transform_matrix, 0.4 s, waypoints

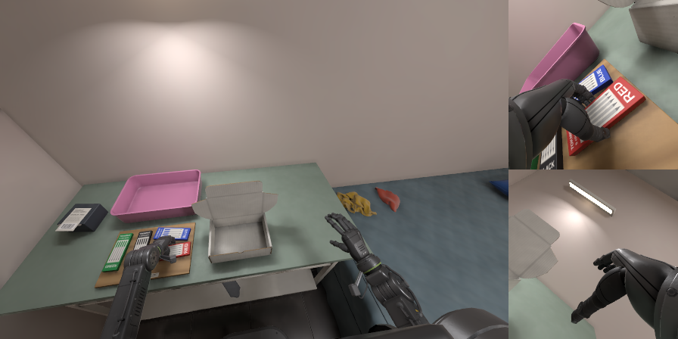R 374 -314 207, 81 25 -53, 50 16 85, 81, tips 13 -10 103, 18 89 104, 3 90 105, -11 90 102, -24 88 86. L 468 286 28, 0 1 -100, -100 -1 0, 49, tips 13 -7 105, 18 -69 105, 3 -69 105, -11 -69 102, -23 -65 91. Base. Head -9 43. Camera 133 -13 757, 72 -11 -68, -15 -99 0
right matrix: -0.297 0.504 0.811 0.374 0.955 0.160 0.250 -0.314 -0.004 0.849 -0.528 0.207; gripper: 0.081; thumb: 0.013 -0.010 0.103; index: 0.018 0.089 0.104; middle: 0.003 0.090 0.105; ring: -0.011 0.090 0.102; little: -0.024 0.088 0.086
left matrix: 0.009 -1.000 -0.001 0.468 -1.000 -0.009 0.007 0.286 -0.007 0.001 -1.000 0.028; gripper: 0.049; thumb: 0.013 -0.007 0.105; index: 0.018 -0.069 0.105; middle: 0.003 -0.069 0.105; ring: -0.011 -0.069 0.102; little: -0.023 -0.065 0.091
base: 0.000 0.000 0.000
head: -0.151 0.749

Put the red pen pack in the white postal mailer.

right matrix: -0.300 0.502 0.811 0.375 0.954 0.149 0.260 -0.314 0.009 0.852 -0.523 0.207
left matrix: 0.010 -1.000 -0.001 0.467 -1.000 -0.010 0.007 0.276 -0.007 0.001 -1.000 0.078; gripper: 0.035; thumb: 0.013 -0.020 0.104; index: 0.018 -0.061 0.104; middle: 0.003 -0.064 0.104; ring: -0.011 -0.066 0.102
base: 0.000 -0.001 0.000
head: -0.142 0.751
